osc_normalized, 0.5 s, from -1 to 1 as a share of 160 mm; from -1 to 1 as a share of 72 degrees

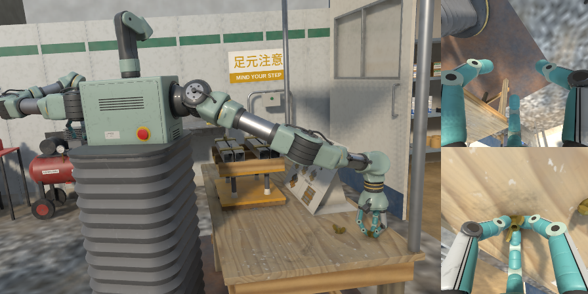R 105 -772 -19, 0 0 -100, 84 55 0, 12, tips 0 -14 147, 12 8 146, -11 8 146. L 349 422 314, 0 0 -100, -15 99 0, 68, tips 0 42 147, 36 -21 147, -36 -21 147. Base. Camera -1031 -499 537, 96 20 -21, 19 -98 -7

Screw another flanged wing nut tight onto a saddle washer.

[0.006, 0.010, 0.003, 0.000, 0.000, 0.000, 1.00, 0.000, 0.000, 0.000, 0.000, -0.007, 0.001, -0.003, -0.009, 0.000, 0.000, 0.000, 0.000, 0.000, 0.000, 0.000, 0.04, 0.000, 0.000, 0.000, 0.000, 0.000, 0.000, 0.000, 0.000, 0.000, 0.000, 0.000, 0.000]
